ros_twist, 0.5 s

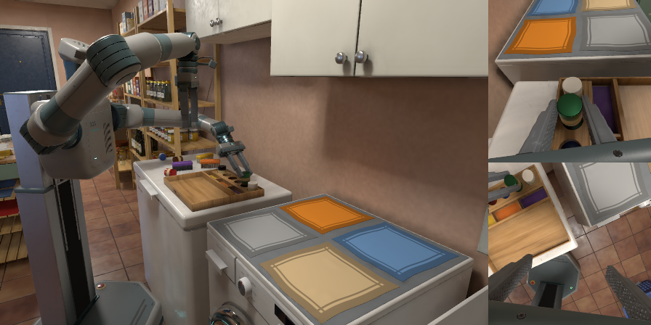R 513 -95 347, 0 0 -100, 0 -100 0, 128. L 694 142 81, 51 -54 -67, -73 -69 0, 41. Base. Camera 771 -1190 505, -6 96 -27, 100 6 0

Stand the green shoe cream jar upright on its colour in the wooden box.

right_twist: {linear: {x: 0.000, y: 0.000, z: 0.000}, angular: {x: 0.00, y: 0.00, z: 0.00}}
right_gripper: {position: 0.128}
left_twist: {linear: {x: 0.000, y: 0.003, z: -0.037}, angular: {x: 0.00, y: 0.00, z: 0.00}}
left_gripper: {position: 0.037}
cmd_vel: {linear: {x: 0.000, y: 0.000}, angular: {z: 0.000}}
